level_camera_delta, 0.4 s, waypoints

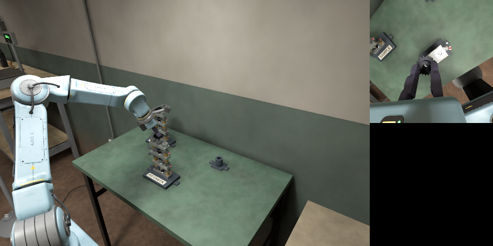R -140 525 905, 38 90 18, 40 2 -92, 24. Base. Camera 767, -2 47 88, 100 5 0

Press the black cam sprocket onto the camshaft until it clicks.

R500510500500500500477 B500500500
